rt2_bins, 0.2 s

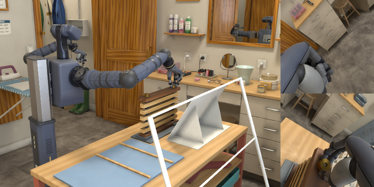R 524 -476 256, 0 0 -100, 100 9 0, 18, tips 15 30 124, 25 64 125, 5 63 124, -9 40 59, -21 40 54. L 422 430 274, 3 0 -100, -100 3 -3, 0, tips 21 -44 80, 17 -47 124, 6 -44 74, -10 -40 66, -22 -39 60. Base. Camera -774 -1714 687, 62 74 -26, 77 -64 0

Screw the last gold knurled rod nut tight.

0 128 129 128 128 128 50 245 128 128 128 128 128 128 128 128 128 128 128 128 128 129 127 128 128 128 128 128 128 255 128 128 128 128 128 128 128 128 128 128 128 128 128 128 128 128 128 128
